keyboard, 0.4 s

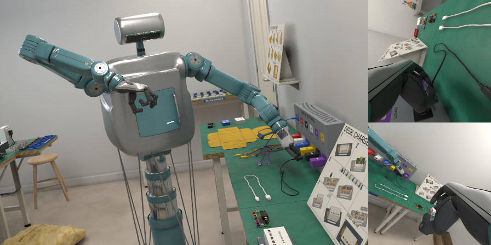R -173 253 1555, 25 97 -9, 91 -26 -32, 18, tips 17 24 106, 17 70 108, 7 44 74. L 383 554 1670, 50 87 -5, 6 2 100, 5, tips 18 -33 107, 19 -59 108, 6 -46 62. Base. Camera 1424, -3 20 98, 99 15 0

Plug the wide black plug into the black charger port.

L> d5 x5
